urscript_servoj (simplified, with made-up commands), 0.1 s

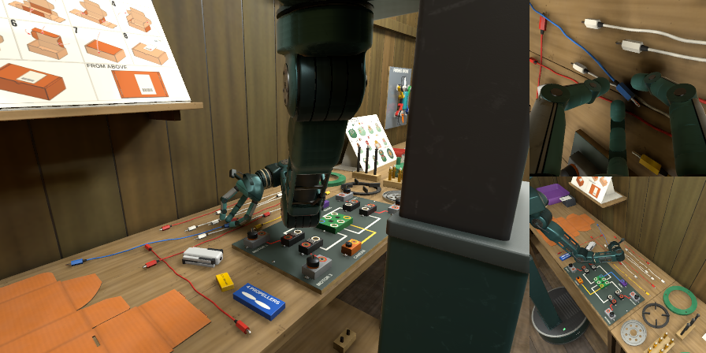R joints 46 30 73 86 -112 97, 496 -151 31, 31 58 -75, -27 -71 -65, 27, tips 0 -19 152, 23 13 154, -17 10 152. Torso joints 555. Base. Camera -155 391 396, 65 -71 -27, -75 -67 -3
servoj([0.7996, 0.5317, 1.2694, 1.4926, -1.9631, 1.6954])
rq_move(208)
set_thumb([0.000, -0.019, 0.152])
set_index([0.023, 0.013, 0.154])
set_middle([-0.017, 0.010, 0.152])
set_torso([0.555])
set_base([0.000, 0.000, 0.0000])

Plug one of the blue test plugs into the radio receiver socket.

servoj([0.8013, 0.5367, 1.3538, 1.5269, -1.9661, 1.7619])
rq_move(218)
set_thumb([0.000, -0.017, 0.152])
set_index([0.018, 0.010, 0.153])
set_middle([-0.015, 0.009, 0.152])
set_base([0.000, 0.000, 0.0001])
